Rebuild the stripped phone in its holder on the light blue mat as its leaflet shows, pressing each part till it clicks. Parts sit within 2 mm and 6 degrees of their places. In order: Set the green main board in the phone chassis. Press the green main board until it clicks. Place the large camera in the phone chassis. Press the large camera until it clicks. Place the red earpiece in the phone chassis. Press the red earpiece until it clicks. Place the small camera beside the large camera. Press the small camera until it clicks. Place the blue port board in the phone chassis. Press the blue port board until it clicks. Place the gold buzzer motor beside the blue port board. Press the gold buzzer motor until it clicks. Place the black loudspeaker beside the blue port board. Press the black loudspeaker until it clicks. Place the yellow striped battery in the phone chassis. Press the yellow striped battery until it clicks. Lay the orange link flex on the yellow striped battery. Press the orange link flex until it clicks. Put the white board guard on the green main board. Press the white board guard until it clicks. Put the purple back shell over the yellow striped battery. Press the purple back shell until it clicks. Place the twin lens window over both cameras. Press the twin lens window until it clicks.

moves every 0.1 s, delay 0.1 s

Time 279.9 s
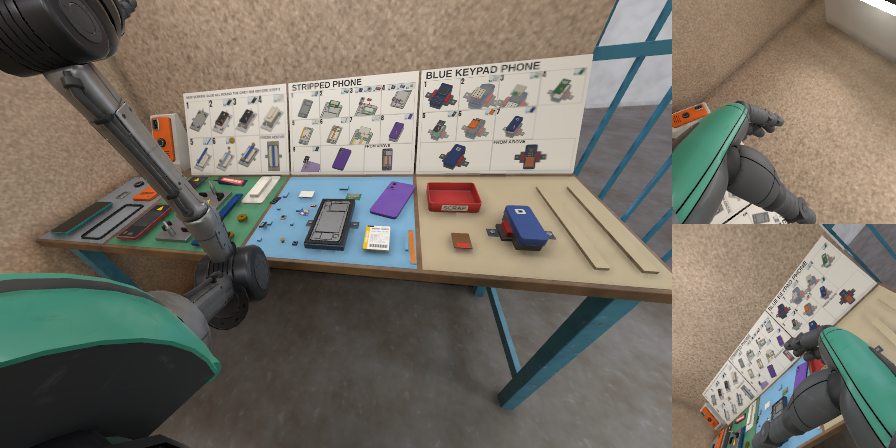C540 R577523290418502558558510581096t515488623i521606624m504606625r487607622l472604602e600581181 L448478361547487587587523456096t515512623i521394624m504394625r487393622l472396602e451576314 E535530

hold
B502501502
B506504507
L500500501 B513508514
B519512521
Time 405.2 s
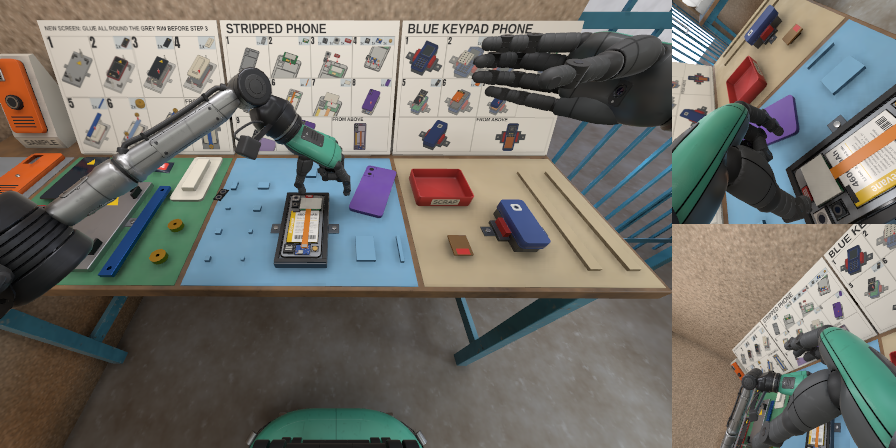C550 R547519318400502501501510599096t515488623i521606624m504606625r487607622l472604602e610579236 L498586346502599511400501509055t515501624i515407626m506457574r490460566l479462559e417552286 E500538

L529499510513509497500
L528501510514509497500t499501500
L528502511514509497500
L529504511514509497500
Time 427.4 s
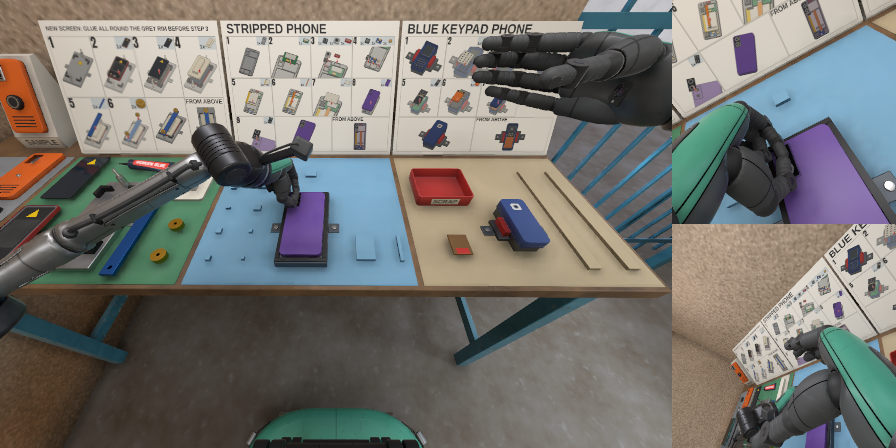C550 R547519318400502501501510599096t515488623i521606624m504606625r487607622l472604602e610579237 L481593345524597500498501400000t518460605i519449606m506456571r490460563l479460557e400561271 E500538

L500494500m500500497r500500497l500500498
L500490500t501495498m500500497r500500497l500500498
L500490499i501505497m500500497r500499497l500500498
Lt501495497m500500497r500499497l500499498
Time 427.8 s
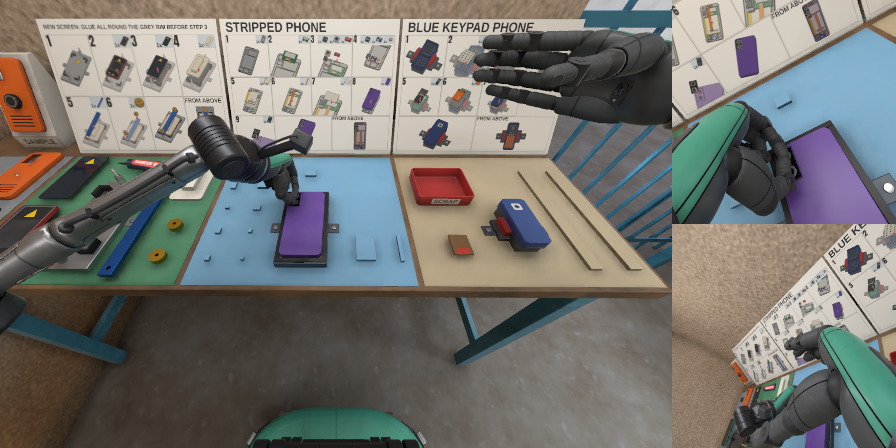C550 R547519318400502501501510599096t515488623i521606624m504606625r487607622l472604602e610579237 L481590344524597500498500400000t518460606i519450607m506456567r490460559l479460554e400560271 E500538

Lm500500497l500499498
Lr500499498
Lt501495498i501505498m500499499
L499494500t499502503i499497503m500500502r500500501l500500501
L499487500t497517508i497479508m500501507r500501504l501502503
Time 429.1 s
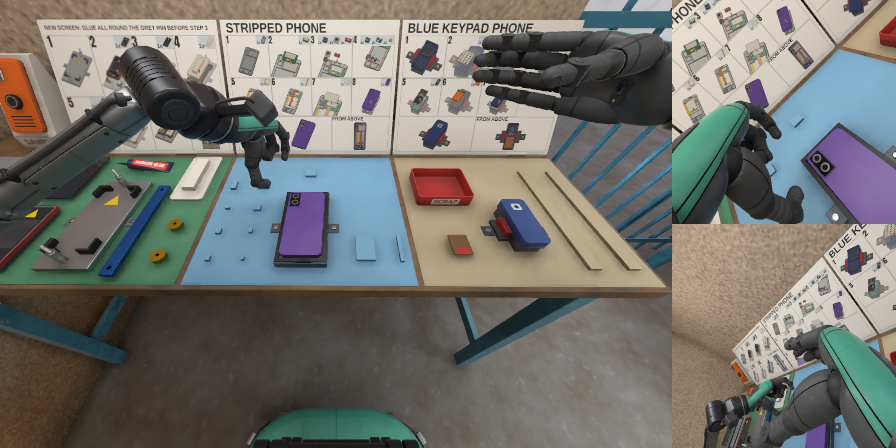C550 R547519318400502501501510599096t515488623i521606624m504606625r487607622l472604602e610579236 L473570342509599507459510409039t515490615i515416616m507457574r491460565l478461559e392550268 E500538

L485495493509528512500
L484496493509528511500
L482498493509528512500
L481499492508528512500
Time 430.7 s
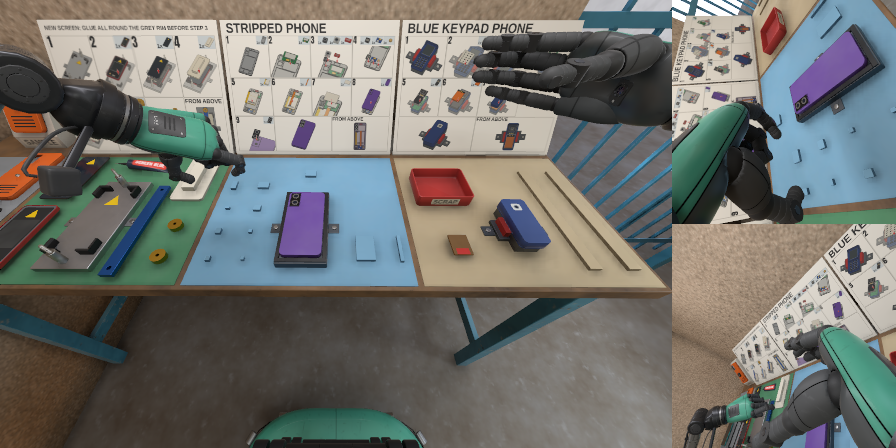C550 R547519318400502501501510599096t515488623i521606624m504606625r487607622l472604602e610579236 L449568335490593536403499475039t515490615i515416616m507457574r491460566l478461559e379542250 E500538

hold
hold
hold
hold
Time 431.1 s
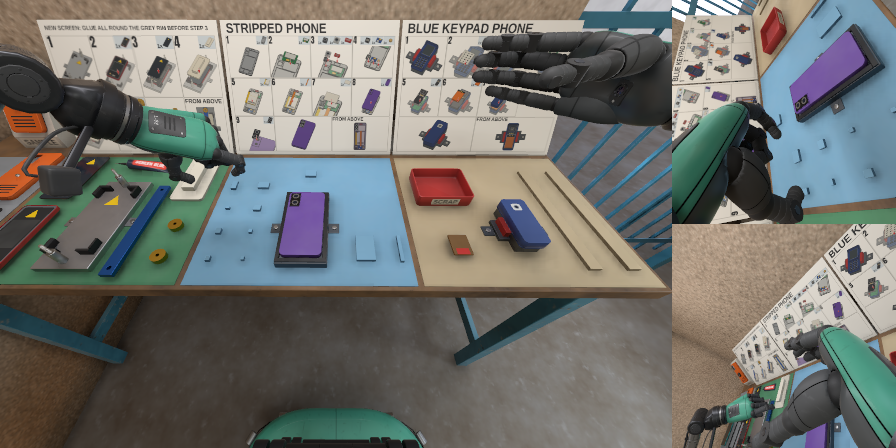C550 R547519318400502501501510599096t515488623i521606624m504606625r487607622l472604602e610579236 L449568335490593536403499475039t515490615i515416616m507457574r491460566l478461559e379542250 E500538

done
